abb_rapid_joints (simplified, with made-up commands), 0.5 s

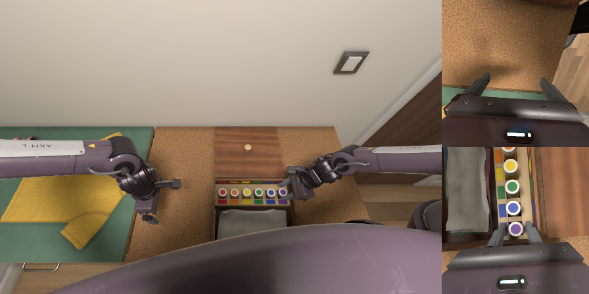R joints 59 75 -114 98 -24 7 30, 336 -313 58, 10 42 -90, 97 -23 0, 44. L joints 89 33 -126 109 -55 -13 60, 372 139 137, 0 0 -100, -97 23 0, 110. Torso joints 881. Base. Camera 124 -18 798, 53 -12 -84, -23 -97 0
T_ROB_R: MoveAbsJ [59.0,74.5,-113.8,98.0,-23.8,7.4,30.4], v10, fine, tool0;
T_ROB_R: g_MoveTo 44.2;
T_ROB_L: MoveAbsJ [88.7,32.6,-126.2,109.4,-54.8,-12.6,59.8], v10, fine, tool0;
T_ROB_L: g_MoveTo 110.0;
Set_torso [880.9];
Set_base [0.0,0.0,0.0];

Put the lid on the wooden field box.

T_ROB_R: MoveAbsJ [69.1,70.2,-110.3,99.6,-39.4,1.1,37.5], v200, fine, tool0;
T_ROB_L: MoveAbsJ [88.6,32.5,-126.3,109.1,-54.7,-12.5,59.6], v10, fine, tool0;
Set_torso [882.1];
Set_base [-0.1,0.1,0.0];
